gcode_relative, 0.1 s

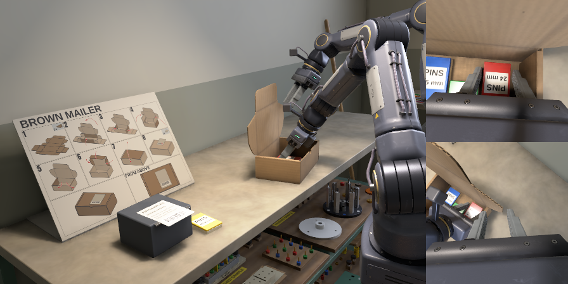R 530 -197 1033, 39 43 -81, 74 -67 0, 36. L 496 -98 873, 56 9 -82, 18 -98 1, 55. Base. Camera -99 1005 1297, 61 -74 -28, -78 -62 -5

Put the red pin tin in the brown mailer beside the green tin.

T2 G91 G1 X-1.3 Y1.8 Z22.0 A-0.4 B-0.3 C-1.5 S36.2
